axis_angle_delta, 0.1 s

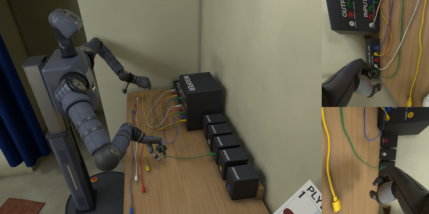R 417 -275 68, 32 -66 -68, 89 46 -3, 6, tips 15 31 125, 15 62 126, 7 43 74, -10 40 66, -21 39 60. L 422 417 114, 32 65 -69, -88 47 3, 6, tips 15 -32 124, 15 -62 125, 6 -44 74, -10 -40 67, -22 -39 60. Base. Camera 335 -1157 915, 10 84 -53, 98 -16 -7

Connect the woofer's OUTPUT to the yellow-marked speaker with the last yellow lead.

right position: -3.0 0.1 -0.5; rotation: 0.08 -0.11 -0.99 9.0; gripper: 0.6; thumb: 0.0 0.0 0.0; index: 0.0 0.0 0.0; middle: 0.0 0.0 0.0; ring: 0.0 0.0 0.0; little: 0.0 0.0 0.0
left position: -1.7 3.9 -2.2; rotation: -0.10 -0.11 0.99 9.1; gripper: 0.6; thumb: 0.0 0.0 0.0; index: 0.0 0.0 0.0; middle: 0.0 0.0 0.0; ring: 0.0 0.0 0.0; little: 0.0 0.0 0.0
base: 0.0 0.0 0.0
